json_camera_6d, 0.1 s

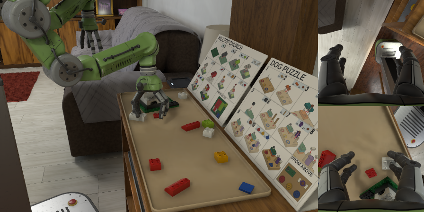R -30 28 1112, 6 96 28, -94 -4 33, 76, tips 19 -46 146, 18 46 146, -18 56 146, -18 -46 147. L -333 -281 1454, 0 91 41, 56 34 -75, 126, tips 18 74 147, 18 -74 147, -18 -74 147, -18 74 147. Base. Camera 523, 0 -91 -41
{"right": {"position": [-0.030, 0.028, 1.112], "rotation": [-0.332, 0.286, -0.899, -0.942, -0.045, 0.334], "gripper": 0.076, "thumb": [0.019, -0.046, 0.146], "index": [0.018, 0.046, 0.146], "middle": [-0.018, 0.056, 0.146], "ring": [-0.018, -0.046, 0.147]}, "left": {"position": [-0.333, -0.281, 1.454], "rotation": [0.826, -0.230, 0.514, 0.564, 0.336, -0.755], "gripper": 0.126, "thumb": [0.018, 0.074, 0.147], "index": [0.018, -0.074, 0.147], "middle": [-0.018, -0.074, 0.147], "ring": [-0.018, 0.074, 0.147]}, "base": [0.000, 0.000, 0.000]}

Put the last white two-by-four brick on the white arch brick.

{"right": {"position": [-0.007, 0.034, 1.104], "rotation": [-0.336, 0.281, -0.899, -0.940, -0.032, 0.341], "gripper": 0.076, "thumb": [0.019, -0.046, 0.146], "index": [0.018, 0.046, 0.146], "middle": [-0.018, 0.043, 0.147], "ring": [-0.018, -0.046, 0.146]}, "left": {"position": [-0.333, -0.281, 1.454], "rotation": [0.826, -0.229, 0.515, 0.564, 0.336, -0.754], "gripper": 0.126, "thumb": [0.018, 0.074, 0.147], "index": [0.018, -0.074, 0.147], "middle": [-0.018, -0.074, 0.147], "ring": [-0.018, 0.074, 0.147]}, "base": [0.000, 0.000, 0.000]}
